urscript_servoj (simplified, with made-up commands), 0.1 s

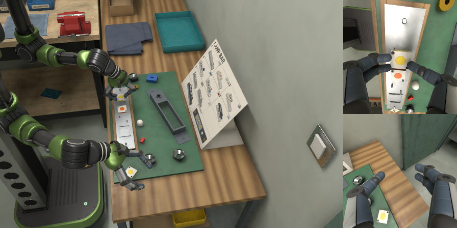R joints 45 -15 122 55 -73 54, 473 -449 186, 71 -41 -58, -50 -87 0, 64, tips 0 -41 146, 12 40 147, -12 40 147. L joints -33 -8 112 -22 -70 -146, 425 42 68, 0 0 -100, 100 0 0, 29, tips 0 22 128, 12 -24 130, -12 -24 130. Torso joints 702. Base. Camera 446 -962 1058, 14 65 -74, 98 -18 3
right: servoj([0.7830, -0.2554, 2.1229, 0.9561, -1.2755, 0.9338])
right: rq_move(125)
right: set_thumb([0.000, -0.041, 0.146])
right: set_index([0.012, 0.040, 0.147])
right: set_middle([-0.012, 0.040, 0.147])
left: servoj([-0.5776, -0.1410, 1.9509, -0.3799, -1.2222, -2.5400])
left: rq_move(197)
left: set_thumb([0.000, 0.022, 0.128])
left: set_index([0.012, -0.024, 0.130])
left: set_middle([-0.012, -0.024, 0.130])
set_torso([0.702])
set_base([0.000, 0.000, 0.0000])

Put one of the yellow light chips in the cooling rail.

right: set_thumb([0.000, -0.041, 0.145])
left: servoj([-0.5763, -0.1421, 1.9355, -0.3815, -1.2066, -2.5346])
left: rq_move(226)
left: set_thumb([0.000, 0.005, 0.117])
left: set_index([0.012, -0.010, 0.124])
left: set_middle([-0.012, -0.010, 0.125])
set_base([0.000, 0.000, 0.0001])
